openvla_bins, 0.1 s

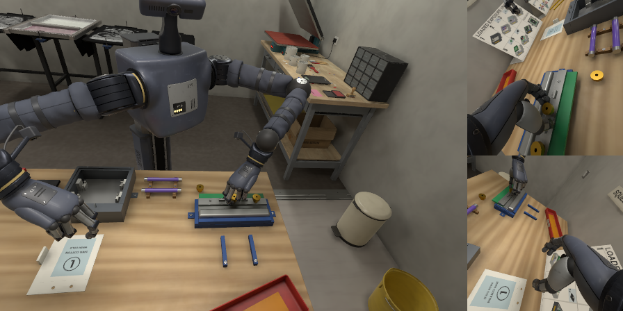R -341 153 498, -13 78 62, 99 15 2, 62, tips 15 8 125, 24 86 125, 6 86 125, -10 40 66, -22 39 60. L 4 139 803, -12 78 62, 65 -41 64, 35, tips 15 -22 124, 24 -72 125, 6 -71 125, -10 -40 65, -21 -39 59. Base. Camera 670, 13 -78 -61

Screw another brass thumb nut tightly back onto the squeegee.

128 128 128 128 128 128 167 128 128 128 128 128 128 128 128 128 128 128 128 128 128 128 128 128 128 132 110 115 92 128 128 128 128 128 128 128 128 128 128 128 128 128 128 128 128 128 128
